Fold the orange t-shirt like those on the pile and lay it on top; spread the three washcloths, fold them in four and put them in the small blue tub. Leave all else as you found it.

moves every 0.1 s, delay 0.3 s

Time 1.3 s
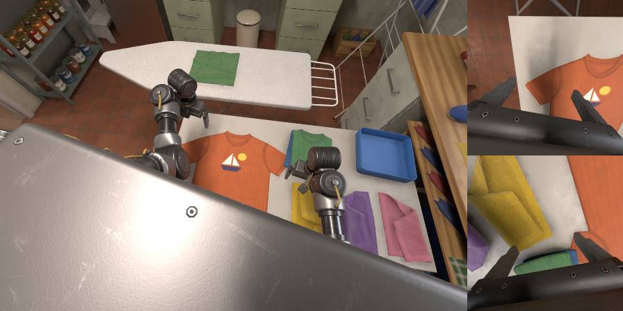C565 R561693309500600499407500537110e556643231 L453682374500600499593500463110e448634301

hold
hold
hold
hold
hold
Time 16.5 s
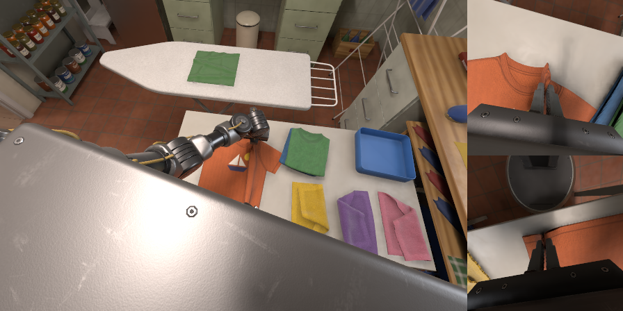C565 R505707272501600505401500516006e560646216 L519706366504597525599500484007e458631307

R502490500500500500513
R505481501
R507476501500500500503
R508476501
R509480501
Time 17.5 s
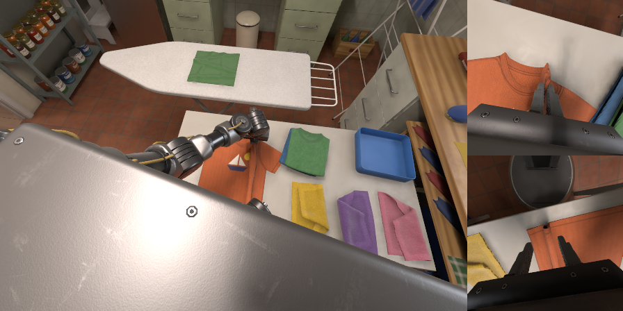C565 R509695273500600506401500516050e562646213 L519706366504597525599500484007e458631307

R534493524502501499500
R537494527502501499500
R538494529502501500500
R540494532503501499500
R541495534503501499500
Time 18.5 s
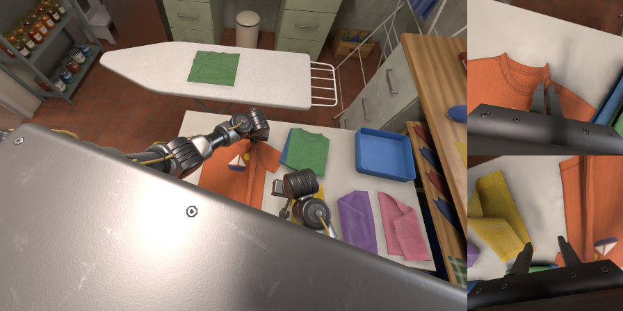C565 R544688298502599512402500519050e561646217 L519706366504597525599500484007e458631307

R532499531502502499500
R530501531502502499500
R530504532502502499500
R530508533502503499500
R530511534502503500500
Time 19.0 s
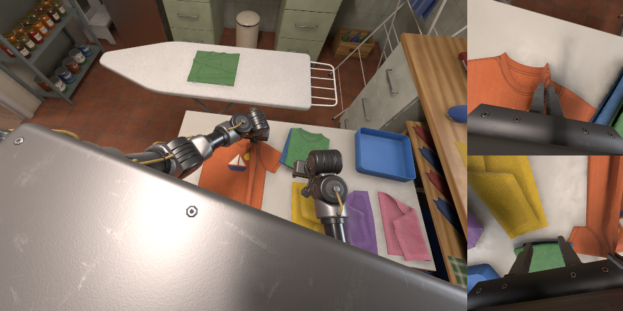C565 R563688315503599516402500522050e560644229 L519706366504597525599500484007e458631307

R527513532502503500500
R524515529501503499500
R518515521501503499500
R513513514502503499500
R505512506
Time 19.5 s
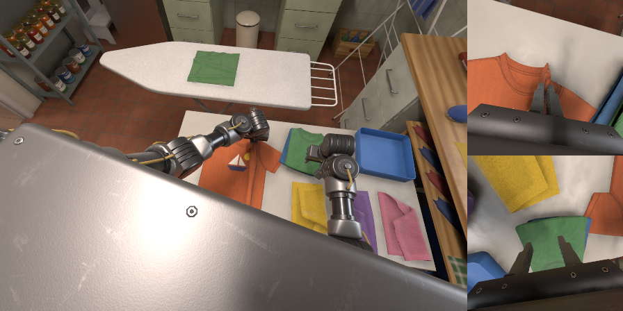C565 R578692332504598518404499526050e564640245 L519706366504597525599500484007e458631307

R502511502
R500511500
R499510500
R499506499
hold
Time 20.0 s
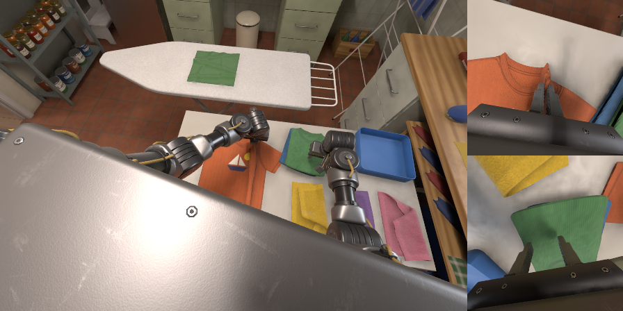C565 R584699339506598520405500530050e567637252 L519706366504597525599500484007e458631307

hold
R500500500
hold
hold
R500502500
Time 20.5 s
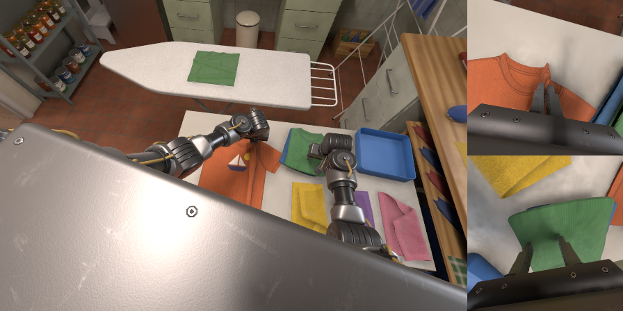C565 R584702339506598520405500530050e567637252 L519706366504597525599500484007e458631307

R500503500
R500503500
hold
hold
hold
hold
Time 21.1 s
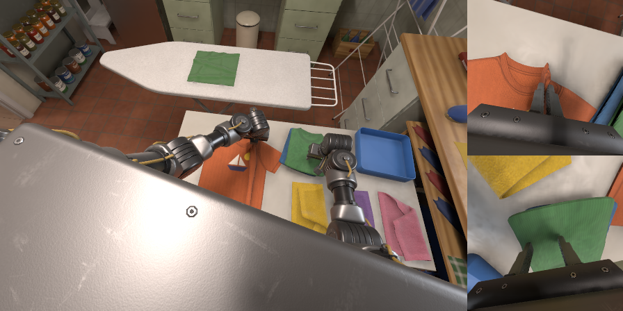C565 R584702339506598520405500530050e567637252 L519706366504597525599500484007e458631307

hold
R500502500
R500504500
hold
hold
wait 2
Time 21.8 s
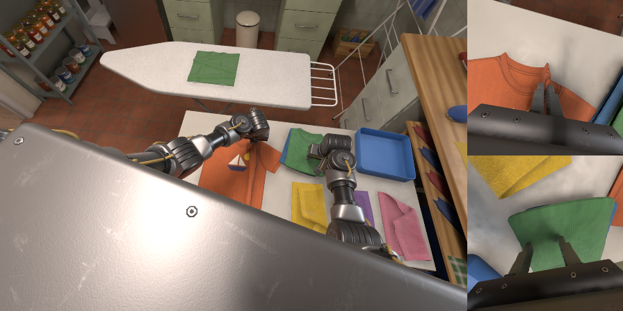C565 R584703339506598520405500530050e567637252 L519706366504597525599500484007e458631307

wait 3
R501503500
R501504500
R501504500
hold
R501503500
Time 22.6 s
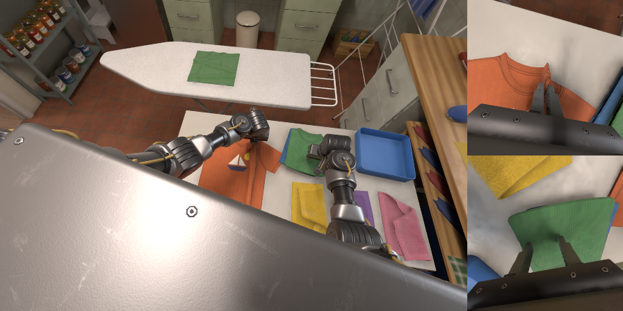C565 R584704339506598520404500530050e567637252 L519706366504597525599500484007e458631307

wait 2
L498497501
L495494501
L494493501
L493493502
L493493502
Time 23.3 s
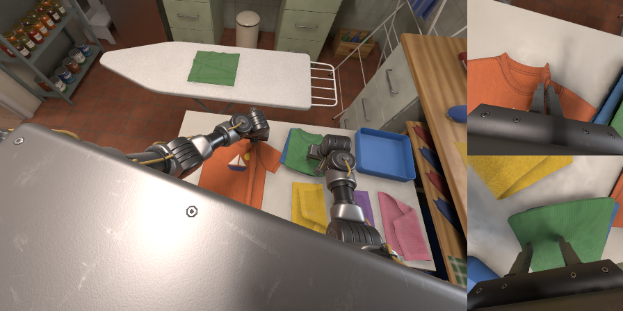C565 R584704339506598520404499530050e567636253 L519705366504597525599500484007e458631307

L493493502
L494493501
L494493502
L494493502
L494493501
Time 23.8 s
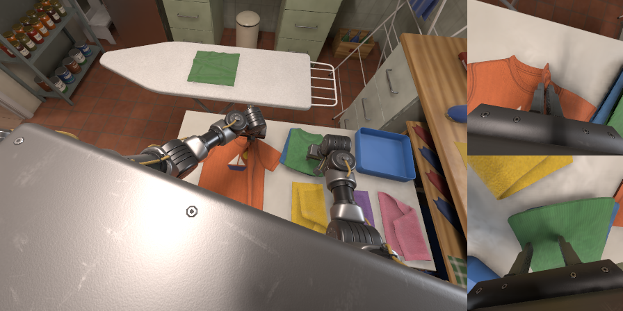C565 R584704339506598520404499530050e567636253 L516702366505597525599499484007e454632306

L494493501
L493493501
L494493502
L495493501
L497495501
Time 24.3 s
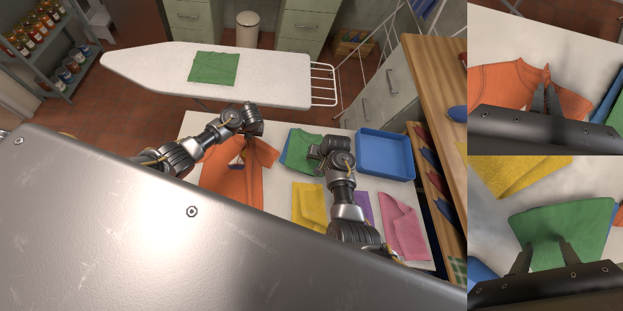C565 R584704339506598520405500530050e567636253 L512698367504597525599500484007e452634305

hold
hold
hold
hold
hold
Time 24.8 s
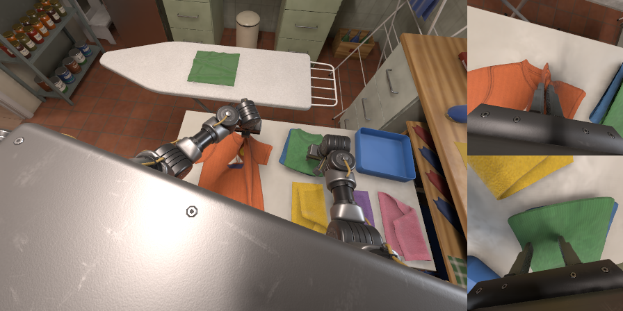C565 R584704339506598520405500530050e567636253 L510695368504597525599500484007e450634304

L501501500
L502501500
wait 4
R500493499500501500503
R500484499 L500500500
R499479498500500500500
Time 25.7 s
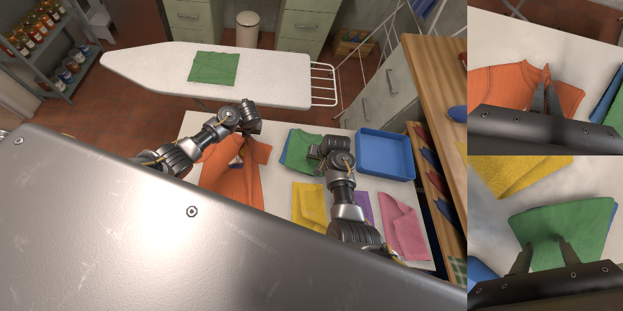C565 R584704339506598520405500530050e567636253 L511695368504597525599500484007e451634304

R497480497
R496483496
R496485496500500500503
R494488492499499500500
R490489488499498501500
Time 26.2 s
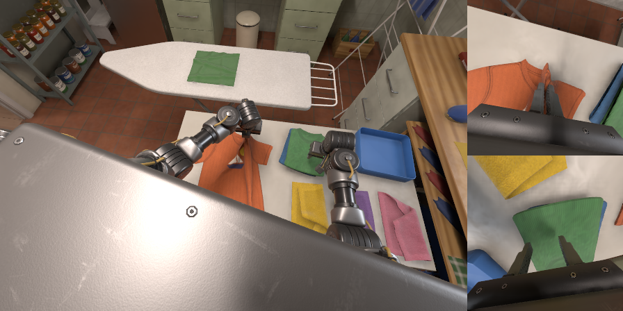C565 R583696338506598520405500530053e566637250 L511695368504597525599500484007e451634304

R485490482499497501500
R481490477499497500503
R476492472498497500500
R474493470498497500500
R473495470499497501500
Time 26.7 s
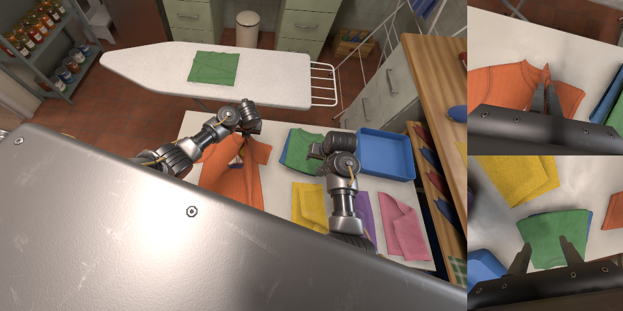C565 R578690331505598519404500527059e564640245 L510695367504597525599500484007e450634303

R473497471499497501500
R473499472498497501500
R474500474
R472502475498499500500
R472502475497499500500
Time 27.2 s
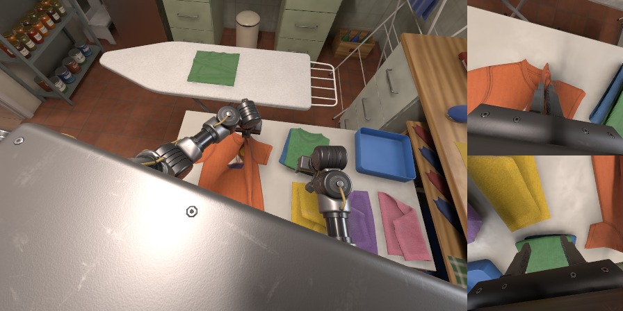C565 R564687317504598517402500522059e561644231 L510695368504597525599500484007e451634304

R471503475497499501500
R469503475498499501500
R468505474498499501500
R468505474498499501500
R467506475497499501500
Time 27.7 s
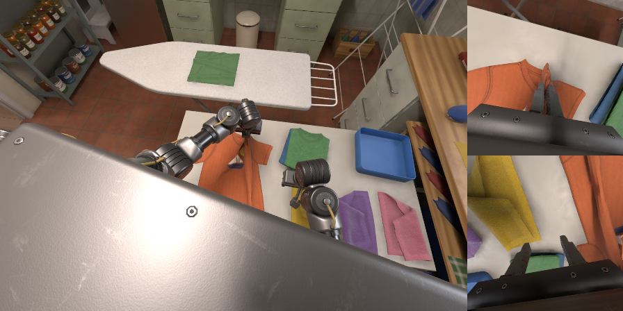C565 R550688304503599513402500520059e561645221 L510695367504597525599500484007e450634304

R466507475497498500500
R464508475
R463509475498499501500
R462511475498499501500
R460512474497499501500
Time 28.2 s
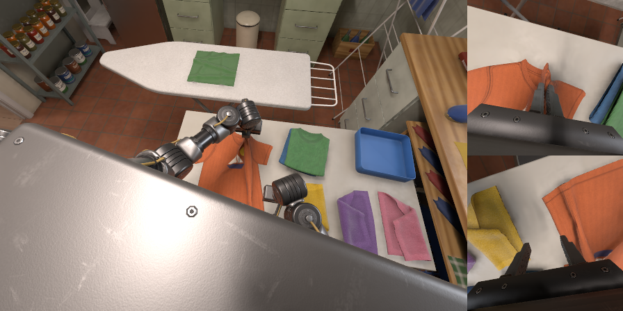C565 R532691291502600510402501518059e563645215 L510695367504597525599500484007e451634304

R460513474498499501500
R462513476498499501500
R476509484
R491503493
hold
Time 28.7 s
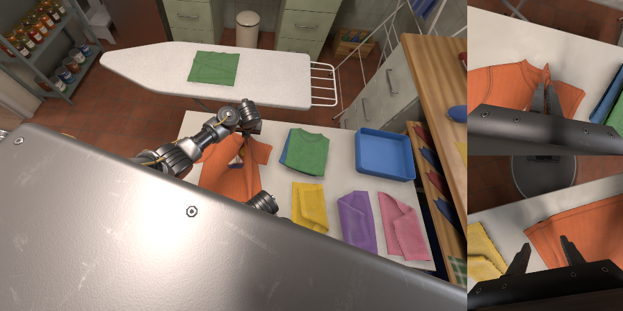C565 R512697278501600506401500516059e562646215 L511695367504597525599500484007e451634304

R501500500
hold
hold
R502507502500498500497
R505514503500496500495
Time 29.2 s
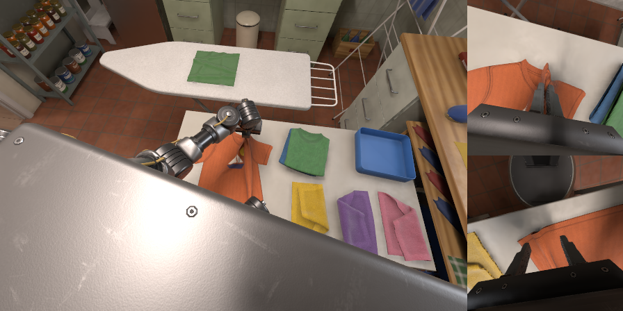C565 R508699275501600506401500516059e561646215 L510695368504597525599500484007e450634304

R506517504500495500500
R506515504500496500500
R505514503500496500497
R504513502500495500494
R502511502500495500500
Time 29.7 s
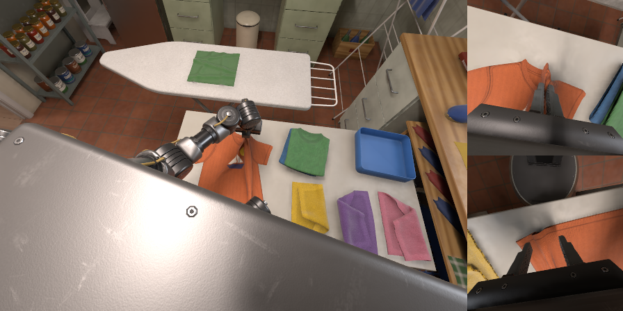C565 R510704276501600505401500510054e561646215 L510695367504597525599500484007e450634304

R501510502500496500500
R501509501
R501508500
R500507500
R500505500
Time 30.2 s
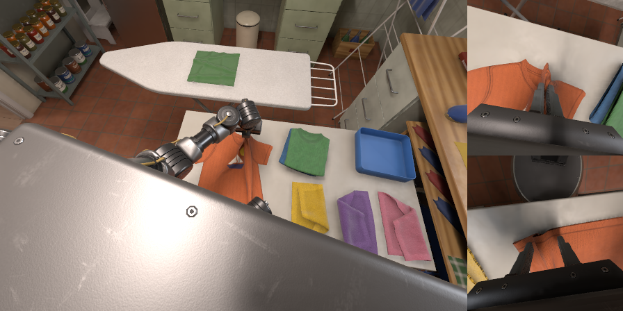C565 R512710277500600505400500503048e560646214 L511695367504597525599500484007e451634304

hold
R500502500
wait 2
R500502500500499501493
hold
R500502500500500500500
hold
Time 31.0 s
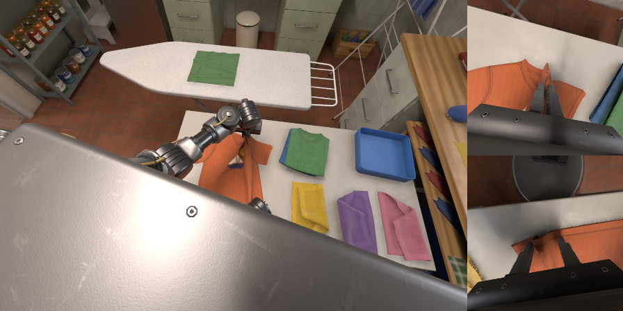C565 R512713277500600505400500503048e560646215 L511695368504597525599500484007e451634304

R500502500500500500493
hold
hold
hold
R500502499500500500493
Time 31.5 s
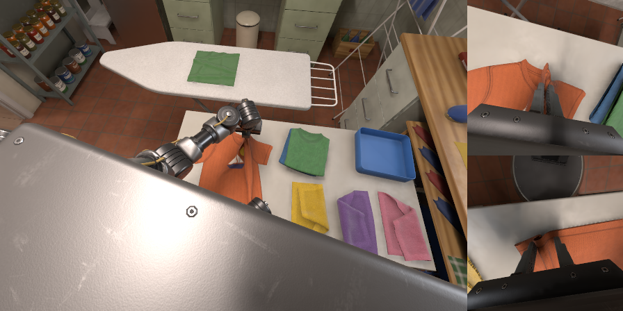C565 R512713277500600505400500502035e560646215 L510695368504597525599500484007e451634304

hold
hold
hold
R501502499500500500493
hold
hold
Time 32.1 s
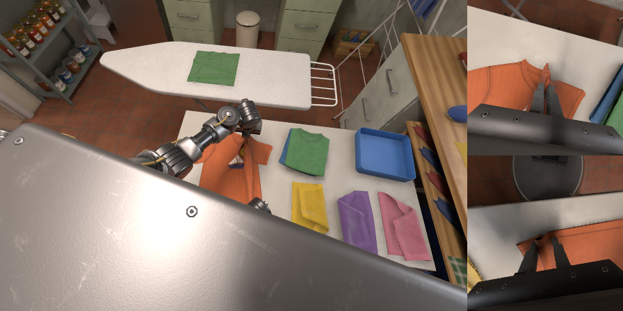C565 R512713277500600505400500502028e560646215 L511695367504597525599500484007e451634304

hold
R500502500500500500493
hold
hold
hold
R500502499500500500493
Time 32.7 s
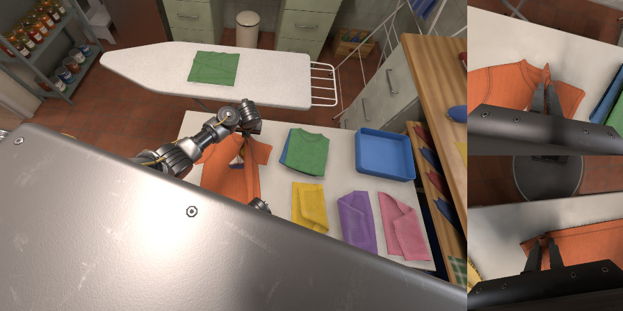C565 R512713277500600505400500502014e560646215 L510695368504597525599500484007e451634304

R500502499500500500493
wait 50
R498496498500501500500 L499499500
R496491497500502500500 L499498500
R494487497500503501500 L499497500
R493486497500503500500
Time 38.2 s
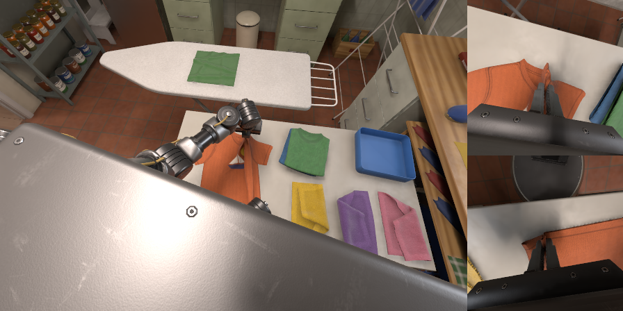C565 R511712277500600505400500503006e560646215 L510695367504597525599500484007e450634304

R493486497500503500500 L499498500
R494487497500502500500 L499498500
R496492498
hold
hold
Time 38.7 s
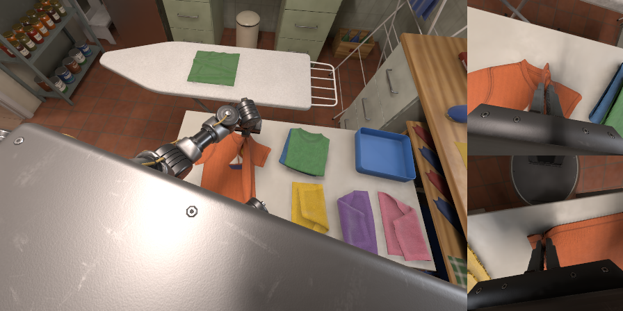C565 R509706276500600505400500507006e560646215 L510694368504597525599500484007e450634303

hold
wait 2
R494493500501501500500 L497495500
R489486500502501500500 L494491501501500500500
R486482500502501500500 L492488501
R485482500502501499500 L492488501
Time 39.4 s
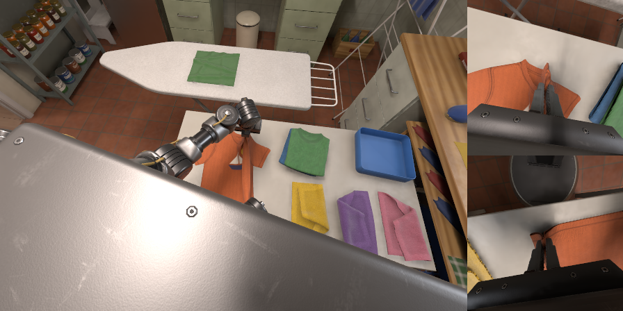C565 R508705275500600505400500508006e560646215 L510694368504597525599500484007e450634303

R485482500502501499500 L493488501501500500500
R486483500502501500500 L493489501
R486483500503502500500 L492489501
R486483500 L492488501501499500500
R485482501502501500500 L493488501
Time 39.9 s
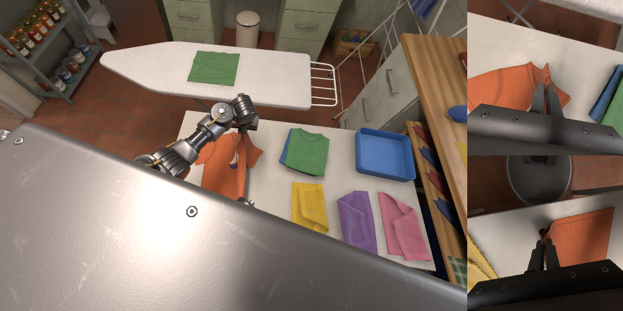C565 R500695276501600509400500510006e560645221 L506688368505596527599500484007e449636301

R485482500502501500500 L492488501501500500500
R486483500502501500500 L493489501
R486483500502501500500 L492489501501500500500
R486482500502501500500 L493488501
R486482500503501500500 L492488501
